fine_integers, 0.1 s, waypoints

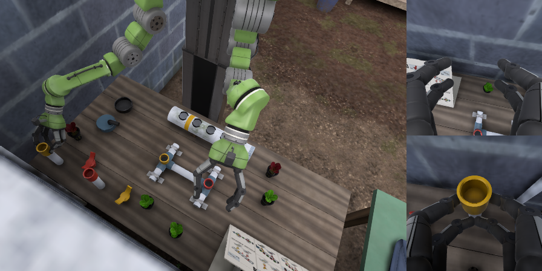R 659 -341 921, 72 13 -68, 18 -98 0, 35, tips 18 -25 147, 18 27 147, -18 6 141, -18 -6 141. L 605 346 1249, 78 12 -62, 15 -99 0, 66, tips 18 41 147, 18 -41 147, -18 -41 146, -18 41 147. Base. Camera 771 351 1825, -46 -17 -87, -47 88 8
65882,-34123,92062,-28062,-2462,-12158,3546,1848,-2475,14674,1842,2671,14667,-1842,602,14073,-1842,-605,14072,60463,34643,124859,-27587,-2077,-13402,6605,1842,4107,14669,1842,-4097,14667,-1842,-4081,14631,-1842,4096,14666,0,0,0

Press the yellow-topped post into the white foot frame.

65428,-33241,95783,-28060,-2462,-12173,2046,1848,-525,13978,1842,-41,13761,-1842,37,13794,-1842,-40,13793,60415,34581,124891,-27587,-2077,-13402,6583,1842,4122,14670,1842,-4127,14669,-1842,-4179,14669,-1842,4126,14668,-27,41,1
